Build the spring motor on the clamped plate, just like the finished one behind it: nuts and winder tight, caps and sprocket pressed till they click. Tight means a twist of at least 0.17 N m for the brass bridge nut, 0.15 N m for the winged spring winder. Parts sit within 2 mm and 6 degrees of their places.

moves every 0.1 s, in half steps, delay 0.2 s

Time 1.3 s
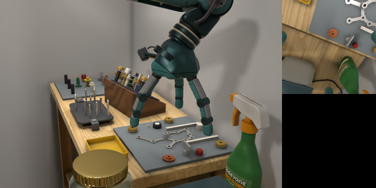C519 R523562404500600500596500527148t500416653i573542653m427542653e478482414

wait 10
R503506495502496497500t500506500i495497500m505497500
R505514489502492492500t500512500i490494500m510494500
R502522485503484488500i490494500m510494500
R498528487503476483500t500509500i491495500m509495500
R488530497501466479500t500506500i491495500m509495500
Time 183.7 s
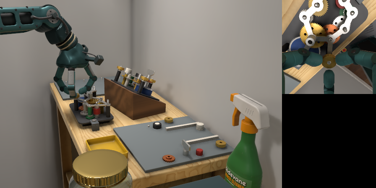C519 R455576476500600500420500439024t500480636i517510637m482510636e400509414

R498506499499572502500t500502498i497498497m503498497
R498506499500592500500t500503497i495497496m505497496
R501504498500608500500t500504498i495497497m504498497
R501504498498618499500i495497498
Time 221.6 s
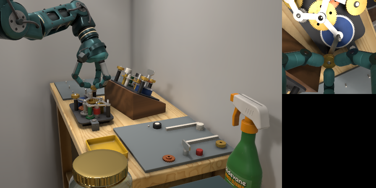C519 R467576495501600501427500569019t500482636i516509637m485509637e422518449

R498500499500432500500t500497500i502501500m498501500
R499500497498412499500t500497500i503502500m497502500
R499500497498414499500t500504499i497498499m504498499
R501502498501444498500t500506499i495497499m505497499
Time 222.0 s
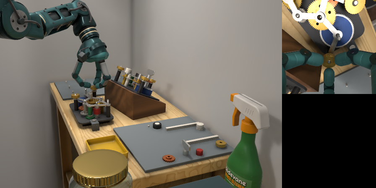C519 R467576495500600500419500559021t500481637i517510637m484509637e421518447

R500504500501484498500
R500504500500532500500t500500499i499500500m501499499
R500506500499570502500t500503497i496498497m505497496
R500506500500592500500t500505496i493496495m508495494
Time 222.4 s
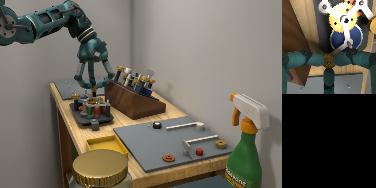C519 R467576495501600500402501522019t500483637i516509637m485509638e418520441

R500502500500590500500t500505497m507496495
R500500500500560500500t500502499i498499499m503499499
R500498500t500499501i500500501m500500501
Rt500498501i501501501m499501501
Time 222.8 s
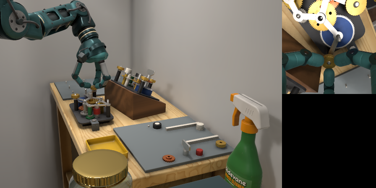C519 R467576495501600501427500569019t500482636i516509637m485509637e422518449

Rt500497500i502501500m498501500
R500500500500502500500t500497500i503502500m496502500
hold
hold
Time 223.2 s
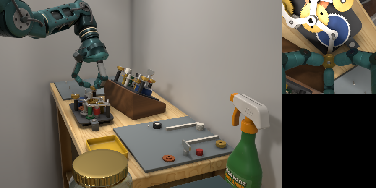C519 R467576495501600500435500576021t500481637i516509637m484509637e423517451

R501500498500464500500i500500499m500500499
R501500498500426500500m500500499
R498500499498408499500
R498498499498414499500t500504500i497499500m503498500
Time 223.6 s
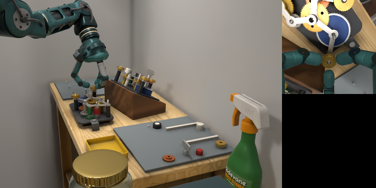C519 R467576495500600501430500571026t500479637i519511637m481511637e423518450

R498500499500444500500t500506499i496498500m504498500
R501504498500484500500m504498500
R502506501500532500500t500504500i496498500m505497500
R500504500500570500500t500499500i498499500m501500500
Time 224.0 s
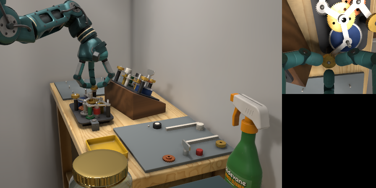C519 R467576495500600500403500523021t500482637i517510636m483510637e418520441

R499504502500590500500t500501499i496498498m504498498
R500504500500590500500t500502498i496498497m504498497
R500500500500560500500t500501499i499499499m501499499
R500498500500520500500t500500501i501500500m499500500
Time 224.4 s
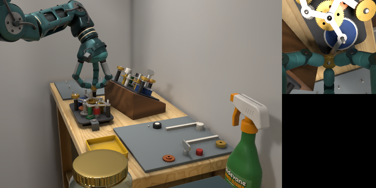C519 R467576495500600500418500557019t500482637i515509637m485509637e421519447

R500498500500470500500t500499500i501501500m499501500
R500498500500430500500t500498500i502501500m498501500
R498500499500410500500t500497500i503502500m497502500
R499500497498414499500t500503500i497498500m503498500
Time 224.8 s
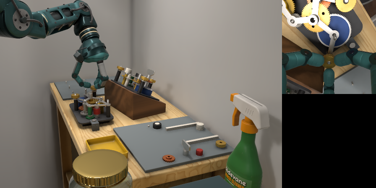C519 R467576495500600500429500570020t500482637i516509637m484509637e422518449

R501502498498444499500t500506500i495497500m505497500
R500504500500484500500i495497500m505497500
R500504500502534501500t500500499i495497499m501500499
R500506500502572501500t500503498i496498497m504498497
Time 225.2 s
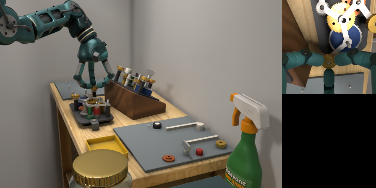C519 R467576495500600500403501522019t500483637i515509637m484509637e418520441

R499506502500590500500t500505496i493496494m507496494
R501504503498590499500t500505497i494496495m507496495
R501502503498560499500t500502499i498499499m503499499
R502498501500520500500t500499501i500500501m500500501
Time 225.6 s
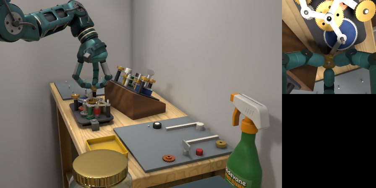C519 R467576495500600501418500557018t500483637i515508637m484509637e421519447

R502498501500470500500t500498501i501501501m499501501
R502500501500432500500t500497500i502501500m498501500
R500500500500412500500t500497500i502501500m497502500
R499500497500414500500t500504499i498499499m504498499
